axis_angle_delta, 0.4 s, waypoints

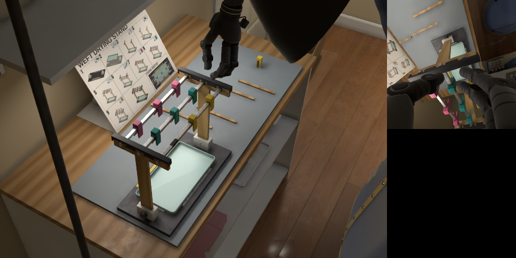R 677 -194 379, 15 23 -96, -85 53 0, 26, tips 0 -25 177, 15 24 178, -15 24 178. Base. Camera 248 908 1318, 29 -64 -71, -91 -41 0

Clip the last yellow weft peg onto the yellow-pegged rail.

position: 0.1 -14.7 -3.6; rotation: -0.12 -0.99 0.01 4.0; thumb: 0.0 0.0 0.0; index: 0.0 -0.1 0.0; middle: 0.0 0.0 0.0
base: 0.0 0.0 0.0
